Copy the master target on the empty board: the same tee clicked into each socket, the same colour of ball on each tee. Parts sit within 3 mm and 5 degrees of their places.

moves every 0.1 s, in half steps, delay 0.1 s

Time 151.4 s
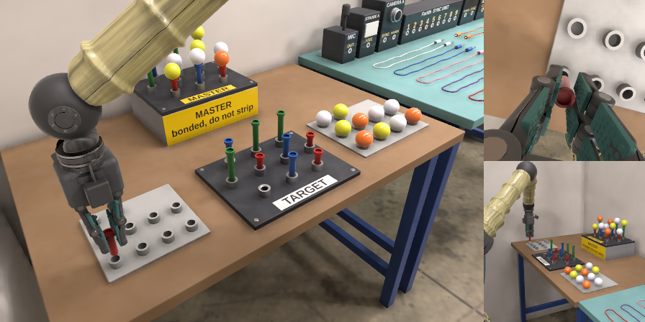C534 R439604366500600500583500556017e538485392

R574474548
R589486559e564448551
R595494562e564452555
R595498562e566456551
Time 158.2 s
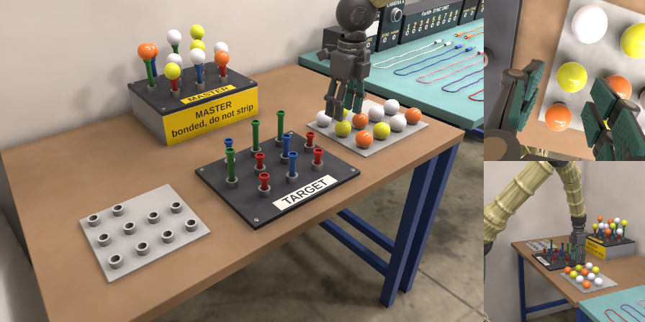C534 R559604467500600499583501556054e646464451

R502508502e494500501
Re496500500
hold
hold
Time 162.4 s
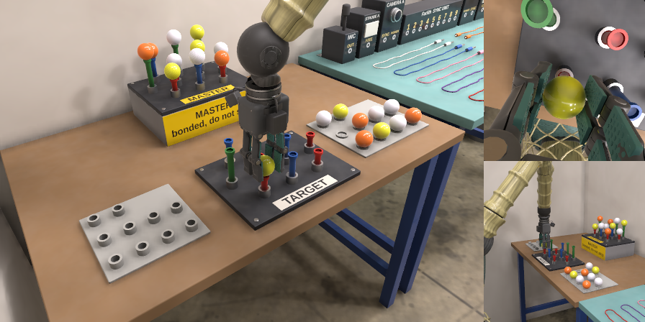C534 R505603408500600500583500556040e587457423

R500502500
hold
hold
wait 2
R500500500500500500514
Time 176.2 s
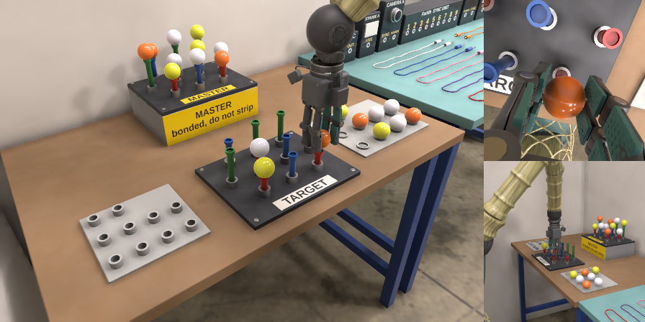C534 R537602430501600500583500556040e618455437

R500508498
hold
hold
hold
R500500500500500500514
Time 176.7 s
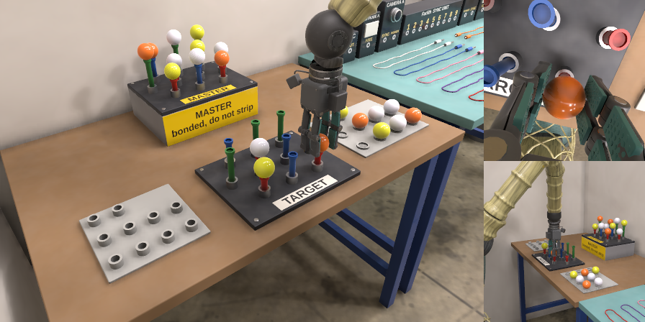C534 R537604430500600500583500556040e616456438

hold
hold
hold
R500490500
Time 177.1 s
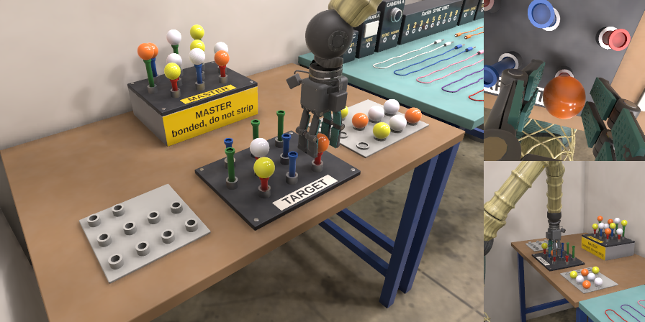C534 R537604430500600500583500556054e616456438

R500474500
R500448500
R500420500e559480491
R509406509e576482496
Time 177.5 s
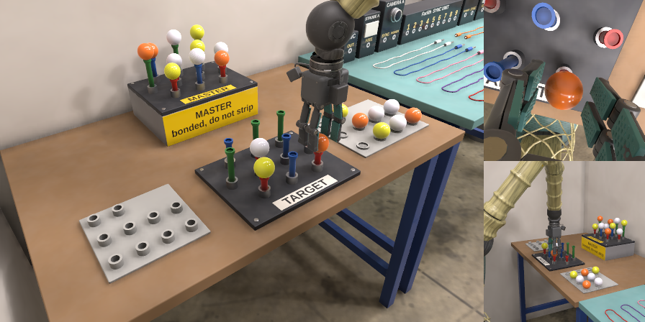C534 R537598430500600500583500556054e620454437

R523412524e585488501
R539440544e585498509
R555476564e583512521
R565506577e576522530
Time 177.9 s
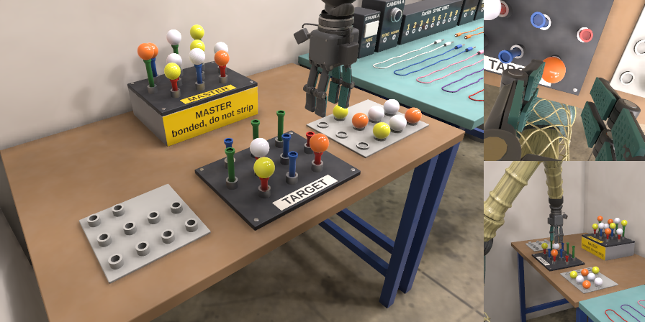C534 R541581435500600500583500556054e638451436

R569524581e568528533
R569534581e562530531
R569538579e558530530
R569540579e555532528
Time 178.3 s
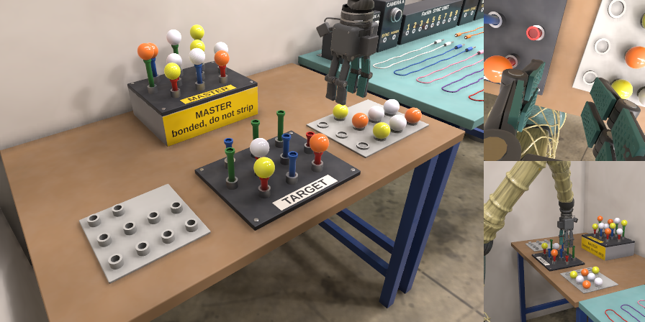C534 R556584451499600499583501556054e654457443

R569540579e553532524
R567540579e553534522
R567538579e551536523
R565540575e547534521
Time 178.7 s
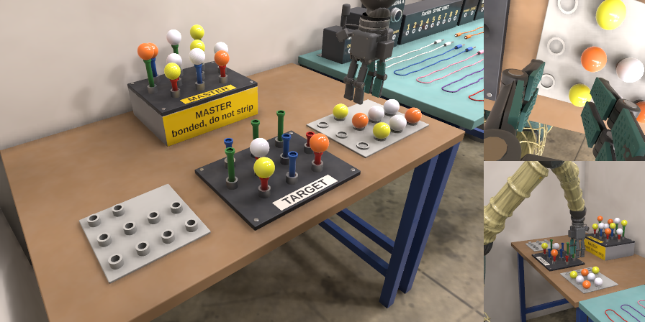C534 R571593468499600499583501556054e667465449

R558538568e538532518
R549536557e530528515
R539532544e519522512
R525528529e507514509
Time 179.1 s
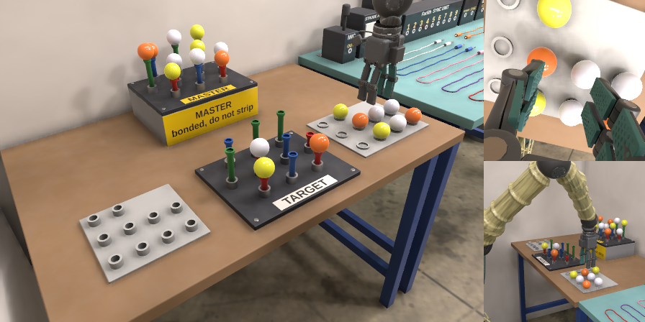C534 R583601482499600499583501556054e677473453

R514522515e499508508
R507514505e496504504
Re498500500
hold
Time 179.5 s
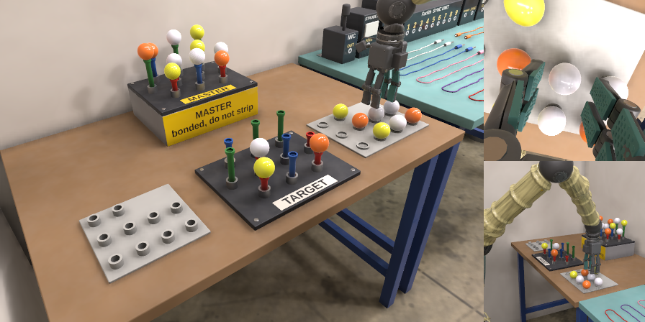C534 R587606487500600499583500556054e678475455

hold
hold
R498514500
R498532500
R498544500e480514518
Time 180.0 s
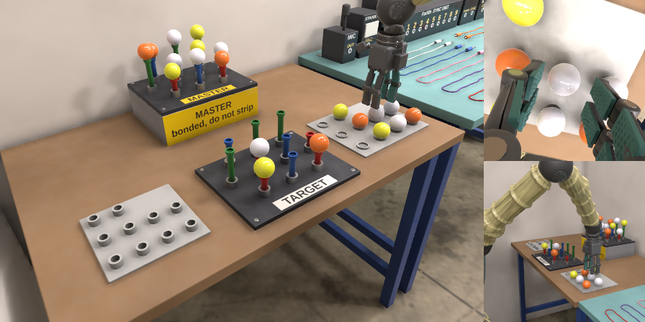C534 R587607487500600500583500556054e678476456

R498546500e480518520
R498534498e486514516
R498522498e491508509
Re496502504
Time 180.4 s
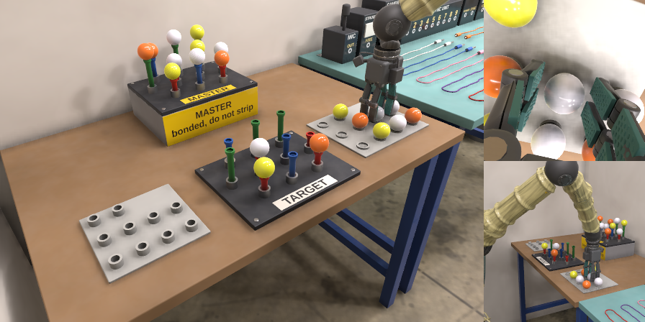C534 R587616487500600499583500556054e673479459

hold
hold
R500500498500500500478
hold
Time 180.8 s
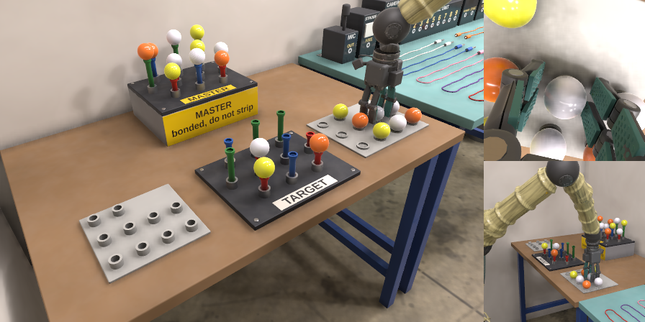C534 R587617487500600500583500556054e673479460

hold
R500498500
hold
R500500500502500500492
hold
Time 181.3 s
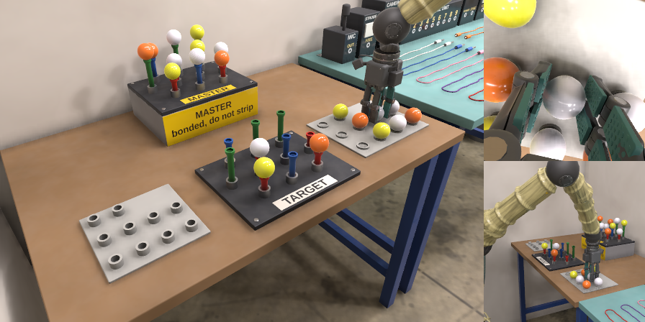C534 R587617487500600500583500556040e673479460

R500498498500500500500
hold
R500496498
R500484498
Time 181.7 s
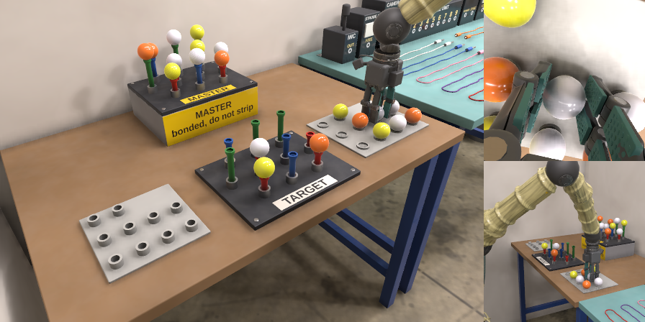C534 R587617487500600500583500556040e673479460

R498466498
R496438496e526482477
R491416491e531476470
R473414477e511468471
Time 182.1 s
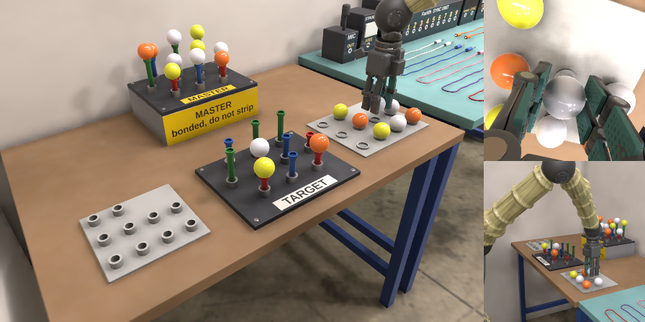C534 R586608486500600500583500556040e676476457

R452426463e481464476
R432450449e452466483
R425472442e437472491
R421492438e425476496
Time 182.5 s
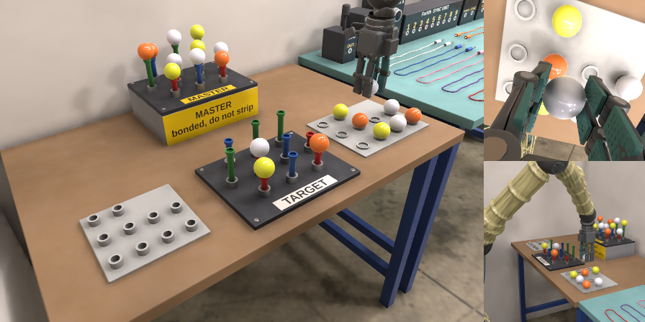C534 R575594478501600500583499556040e673469451

R417500437e417480497
R415504437e413482496
R414506435e411486494
R414508435e411488492
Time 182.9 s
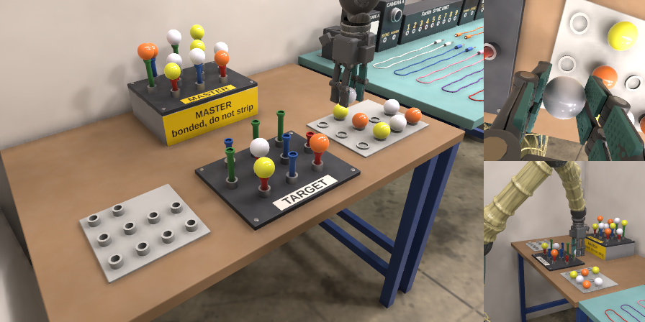C534 R557594465501600500583499556040e654463450

R419510439e410492490
R428518446e417496491
R439526454e425502494
R456532467e439508499
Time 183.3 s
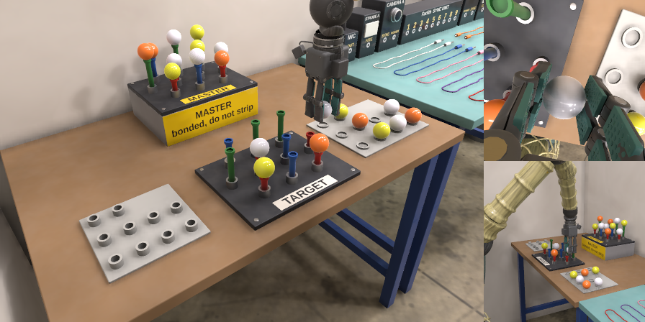C534 R541597453501600500583499556040e634461448

R472532479
R485526490
R494518497
R498508500
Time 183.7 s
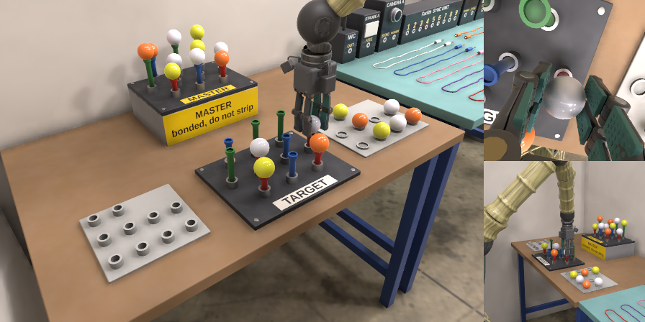C534 R535604449500600500583500556040e623463448

R500502500
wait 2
R500500498500500500514
hold
R500500500
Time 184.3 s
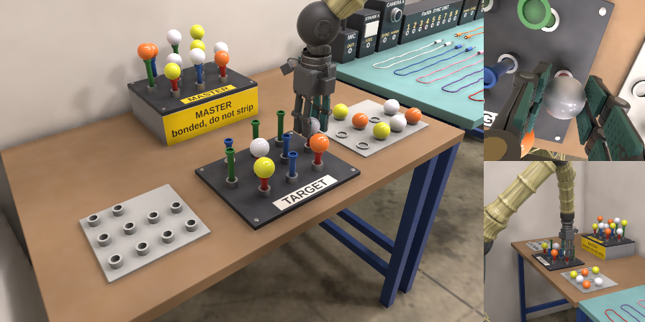C534 R535604449500600500583500556041e622463448

hold
R500490500
R500474498
R500448498e531486493
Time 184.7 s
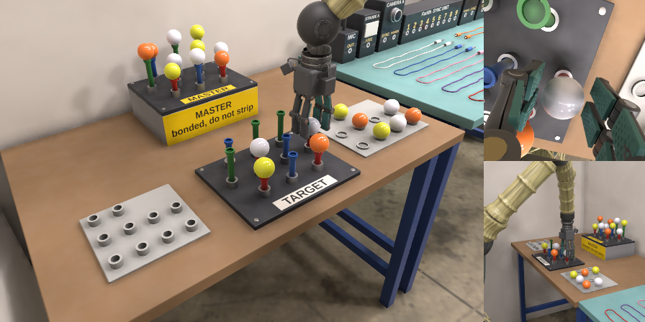C534 R535604449500600500583500556054e623463448

R502420500e549480489
R509412507e561480487
R522418516e565484489
R540448530e568494498
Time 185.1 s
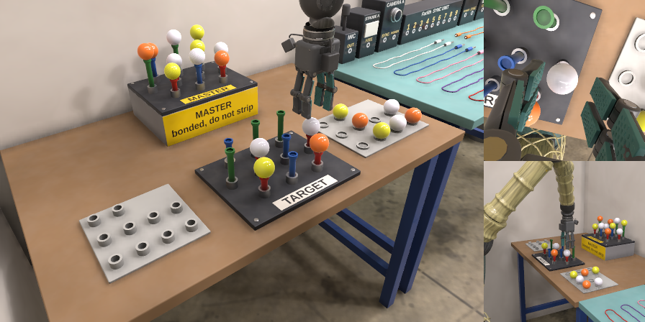C534 R536589449500600500583500556054e633459445

R559484546e572508512
R573520556e569520523
R577542560e561526525
R575550558e553528526
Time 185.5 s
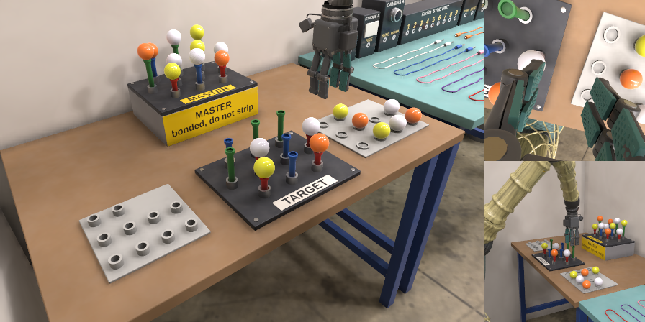C534 R548584458500600500583500556054e648460447

R573554556e551530527
R570554555e545530523
R564552549e538528520
R551546541e528524517
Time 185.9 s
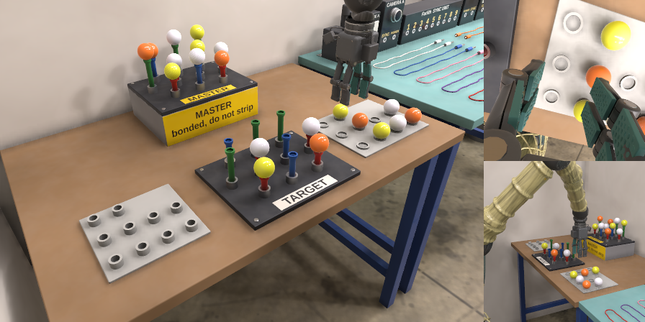C534 R564595470500600499583501556054e660467453

R538540530e517520512
R524532519e507514509
R513522509e499508506
R506512503
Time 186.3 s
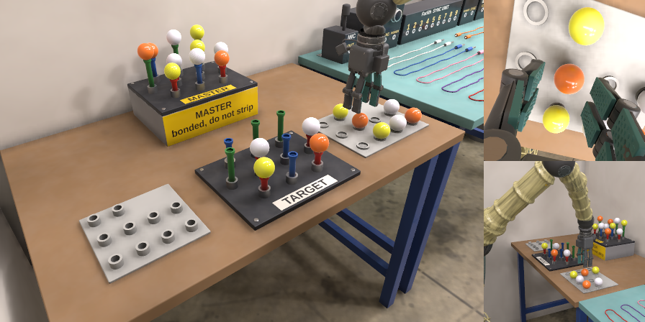C534 R573604477500600499583501556054e665472456

hold
hold
hold
R498516498
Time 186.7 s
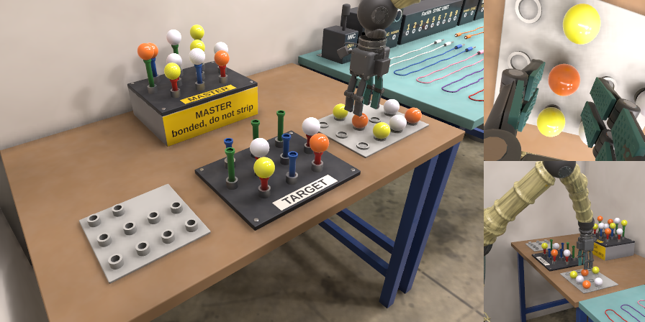C534 R574606478500600500583500556054e665472456

R498532498
R500544500
R500546500e478516519
R500536498e484516516
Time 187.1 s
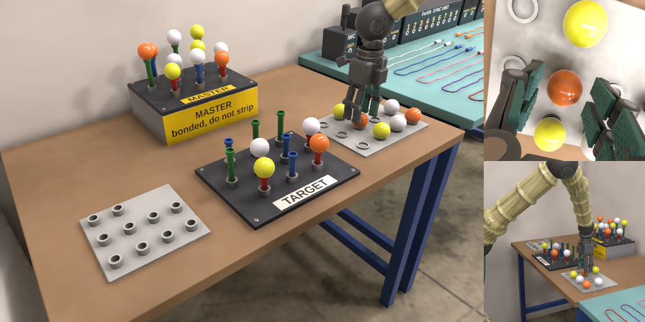C534 R574613478500600500583500556054e661473458

R500522498
R500508498
hold
hold
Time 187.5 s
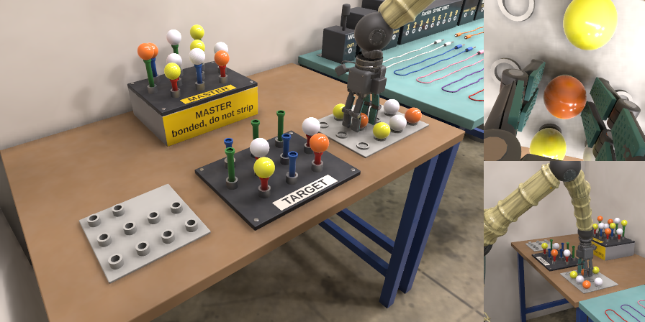C534 R574617477500600500583500556054e658476460

R500500500500500500478
hold
hold
hold
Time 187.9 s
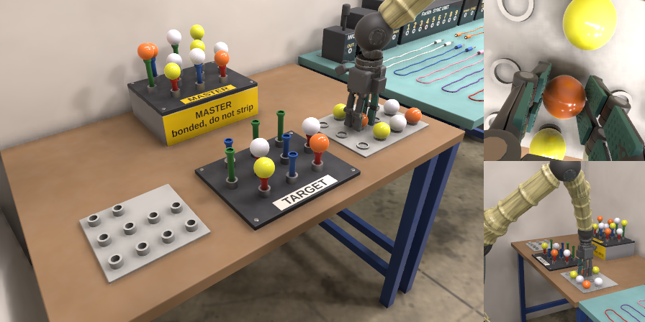C534 R574617478500600500583500556040e658476460

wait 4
R500484498
R500464498
R496434496e532480478
R489414493e535476474
